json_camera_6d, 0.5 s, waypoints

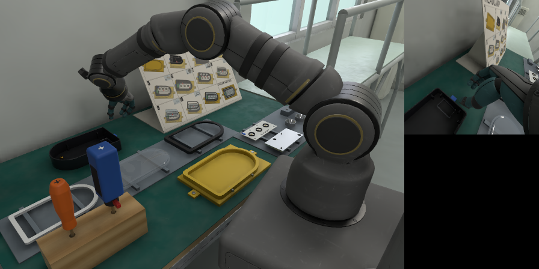R -256 -61 890, -41 69 60, 58 -31 76, 30, tips 13 18 104, 18 60 105, 4 61 105. Base. Camera 507, 1 -86 -51
{"arm": {"position": [-0.256, -0.061, 0.890], "rotation": [-0.705, -0.655, 0.272, 0.578, -0.308, 0.756], "gripper": 0.030, "thumb": [0.013, 0.018, 0.104], "index": [0.018, 0.060, 0.105], "middle": [0.004, 0.061, 0.105]}, "base": [0.000, 0.000, 0.000]}

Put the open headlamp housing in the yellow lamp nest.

{"arm": {"position": [-0.256, -0.061, 0.890], "rotation": [-0.705, -0.655, 0.272, 0.578, -0.308, 0.756], "gripper": 0.026, "thumb": [0.012, 0.019, 0.104], "index": [0.018, 0.058, 0.105], "middle": [0.004, 0.059, 0.105]}, "base": [0.007, 0.080, -0.103]}
